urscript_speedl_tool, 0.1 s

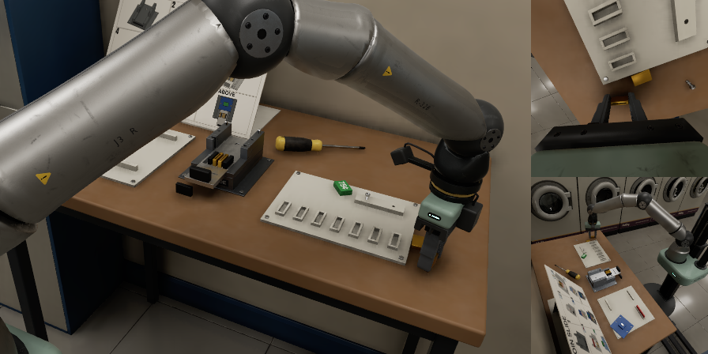R 297 493 601, 0 100 0, 61 0 79, 31. Camera 513, 4 52 85, 100 -7 0

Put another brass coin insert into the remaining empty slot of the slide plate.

speedl(in_tool([0.022, 0.001, -0.150, 0.00, 0.00, 0.00]), a=5)
rq_move(206)
